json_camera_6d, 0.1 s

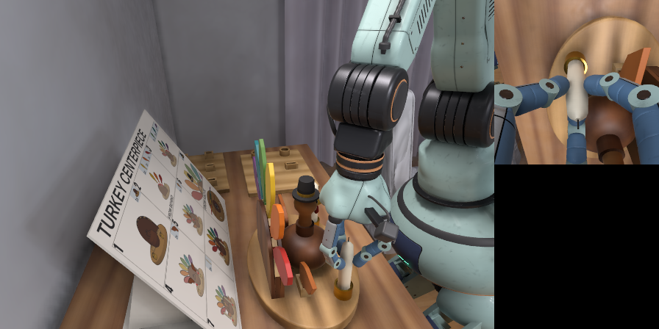R 155 142 511, 4 89 45, -92 -15 37, 16, tips 0 -16 146, 14 8 146, -14 8 146. Base. Camera 481, -6 -88 -47
{"arm": {"position": [0.155, 0.142, 0.511], "rotation": [-0.395, 0.425, -0.815, -0.918, -0.148, 0.368], "gripper": 0.016, "thumb": [0.000, -0.016, 0.146], "index": [0.014, 0.008, 0.146], "middle": [-0.014, 0.008, 0.146]}, "base": [0.000, 0.000, 0.000]}

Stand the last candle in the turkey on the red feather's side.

{"arm": {"position": [0.155, 0.142, 0.511], "rotation": [-0.395, 0.425, -0.815, -0.918, -0.148, 0.368], "gripper": 0.026, "thumb": [0.000, -0.024, 0.146], "index": [0.021, 0.011, 0.146], "middle": [-0.021, 0.011, 0.146]}, "base": [0.000, 0.000, 0.000]}
